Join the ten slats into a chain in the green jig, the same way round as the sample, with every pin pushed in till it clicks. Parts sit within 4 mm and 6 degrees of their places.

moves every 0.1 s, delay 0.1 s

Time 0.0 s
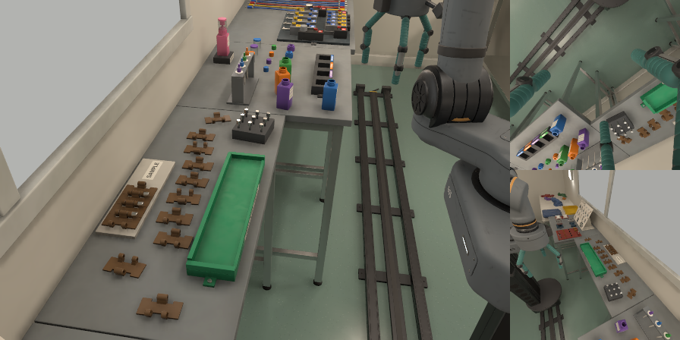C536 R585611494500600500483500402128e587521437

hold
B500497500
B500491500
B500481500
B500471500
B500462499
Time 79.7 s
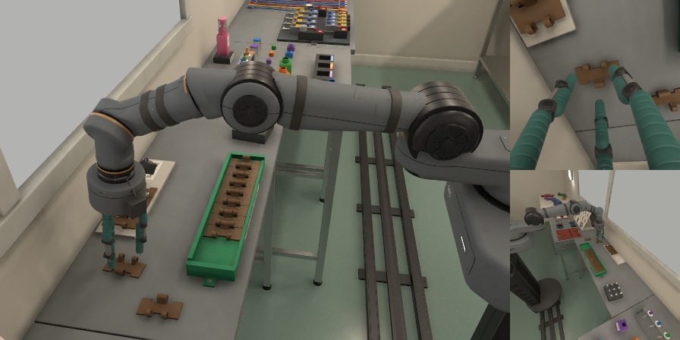C536 R435672409486599502596513525057e502584403

R499517499
R499513499
R500507500500500500500
hold
hold
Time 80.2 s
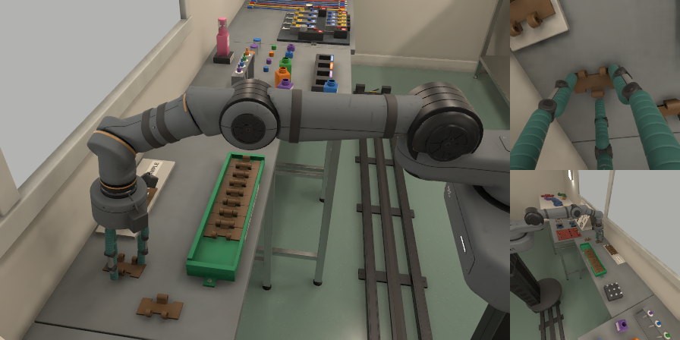C536 R435680409486599501596513525057e502591403

R499500500500500500488
hold
hold
hold
hold
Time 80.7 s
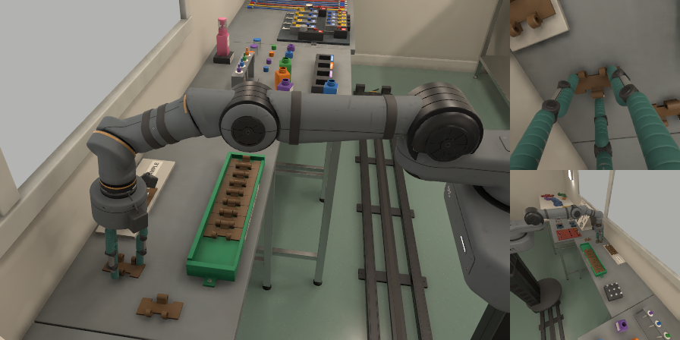C536 R435680409486599501596513525051e502591403

R500500500500500500493
R500500500500500500504
hold
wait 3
R500492500
R500483500
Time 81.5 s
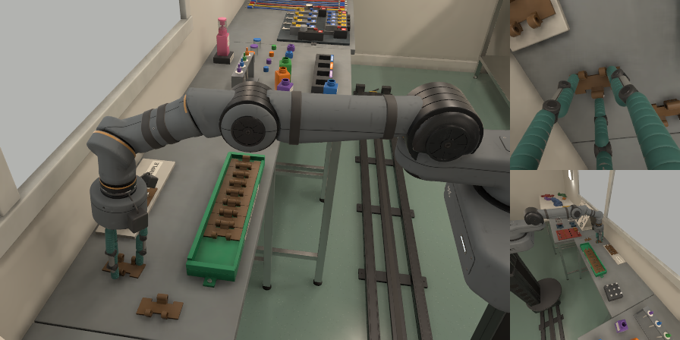C536 R435680409486599501596513525050e502591403

R501474500500501500500
R503471500500503500500
R506479501500512499500
R511491503500522499500
R516498503500533500500
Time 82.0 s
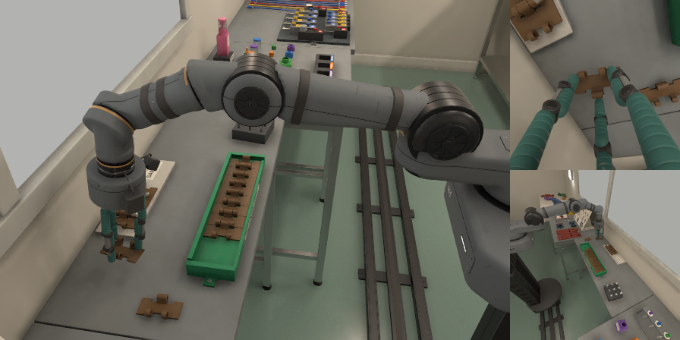C536 R436668410487599503598513512050e503580403

R522500505500541500500
R526500505500544499500
R527501506500546499500
R527501505500546499500
R528501505501546499500
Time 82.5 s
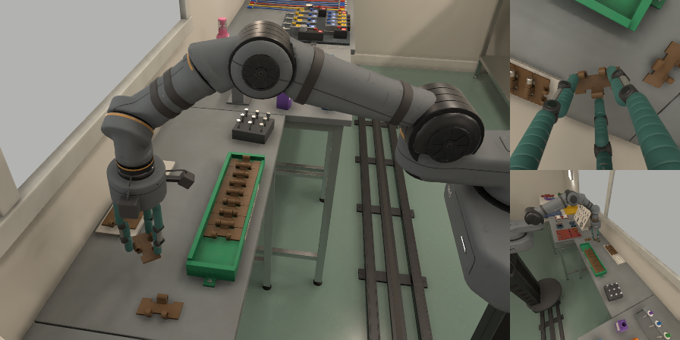C536 R449668412492599511578513439050e506567401

R528500506501546499500
R527501505500546500500
R527501505500546500500e504492498
R527501505500546499500
R528501504500545499500
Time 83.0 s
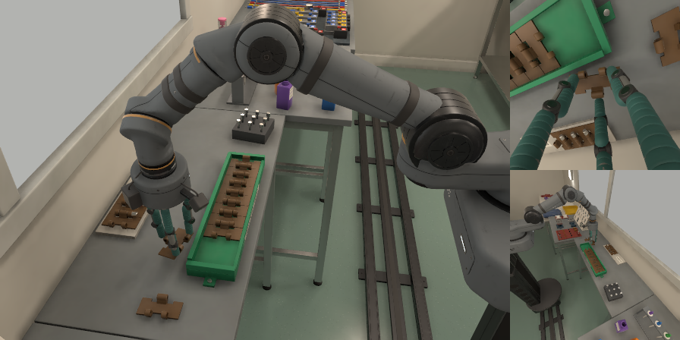C536 R464668415504599513504513401050e508561399

R527501505500545500500
R527500505500546500500
R526500504500546499500
R524501503500543499500
R520501503500540499500
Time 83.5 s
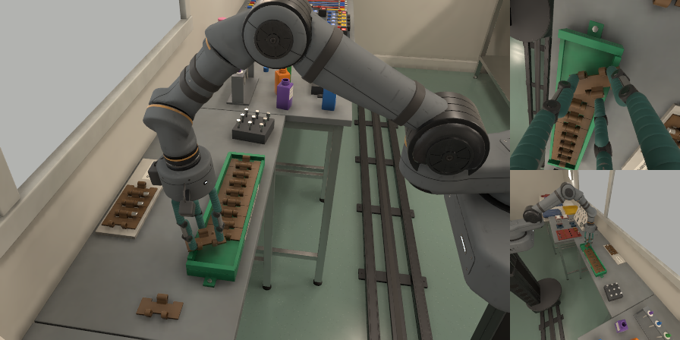C536 R478669418512599505427512433050e512556403

R514500502500530499500
R508500501500519499500
R503500500500508500500
R501500500500502500500
hold
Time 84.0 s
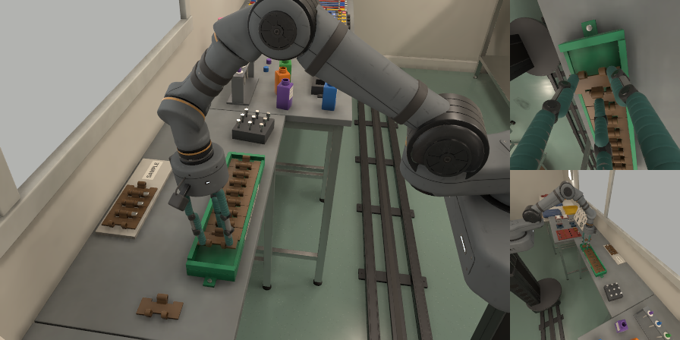C536 R484669418514599500407513466050e514555406

hold
R500503502
R500506503500501501500
R500509504
R500510504
R499509504
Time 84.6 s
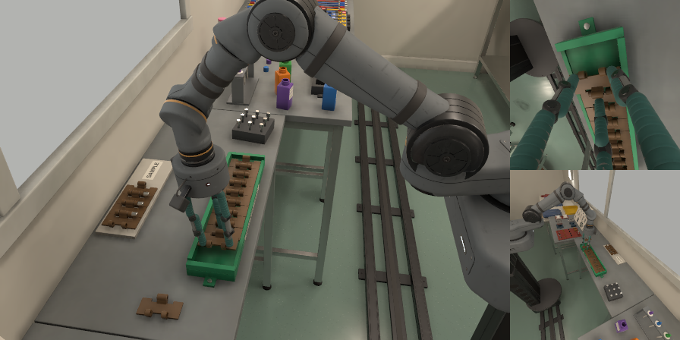C536 R484671419513599499406512467050e513556407

R500507503
R500504503
R500502502
R500502501
R500502500
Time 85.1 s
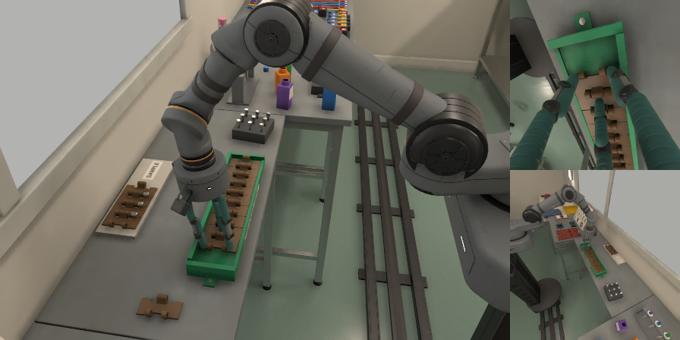C536 R484675421513599499406512467050e512558408

R500501500
hold
hold
R500501500500500500510
R500501500500500500506
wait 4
